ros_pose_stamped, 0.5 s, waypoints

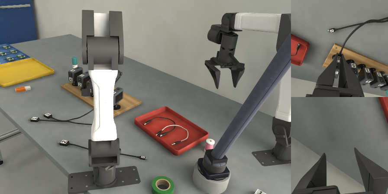R 340 -212 134, -1 -3 -100, 1 100 -3, 75. L 355 277 85, 19 -17 -97, 66 75 -1, 10. Camera -471 347 563, 84 -24 -48, -23 -97 7
right_pose: {position: {x: 0.3403, y: -0.2116, z: 0.1337}, orientation: {x: -0.003, y: -1.000, z: 0.014, w: 0.004}}
right_gripper: {position: 0.0750}
left_pose: {position: {x: 0.3549, y: 0.2773, z: 0.0845}, orientation: {x: 0.347, y: 0.929, z: -0.047, w: 0.118}}
left_gripper: {position: 0.0101}

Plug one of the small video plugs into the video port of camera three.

right_pose: {position: {x: 0.3402, y: -0.2116, z: 0.1335}, orientation: {x: -0.004, y: -1.000, z: 0.014, w: 0.005}}
left_pose: {position: {x: 0.3721, y: 0.2631, z: 0.0869}, orientation: {x: 0.331, y: 0.935, z: -0.037, w: 0.123}}
left_gripper: {position: 0.0001}
